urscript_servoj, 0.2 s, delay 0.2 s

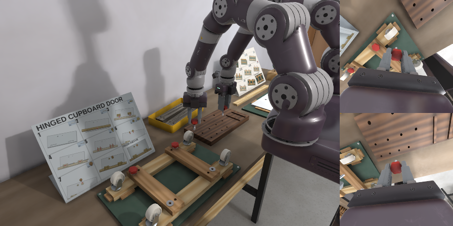R joints -12 28 36 90 1 25 -161, 439 -108 161, 1 1 -100, -14 -99 -1, 29. L joints -14 30 34 87 0 29 143, 450 95 165, 0 0 -100, -77 -63 0, 29. Torso joints 843. Base. Camera -75 728 636, 65 -60 -47, -69 -72 -3
servoj([-0.2092, 0.4906, 0.6291, 1.5657, 0.0104, 0.4448, -2.8020]) # right
rq_move(176) # right
servoj([-0.2359, 0.5304, 0.5906, 1.5128, 0.0029, 0.5101, 2.4885]) # left
rq_move(176) # left
set_torso([0.843])
set_base([0.000, 0.000, 0.0000])

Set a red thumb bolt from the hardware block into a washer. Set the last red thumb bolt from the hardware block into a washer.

servoj([-0.2093, 0.4911, 0.6289, 1.5652, 0.0086, 0.4446, -2.7991]) # right
rq_move(255) # right
servoj([-0.1970, 0.4999, 0.6187, 1.5594, -0.0043, 0.4667, 2.7833]) # left
rq_move(255) # left
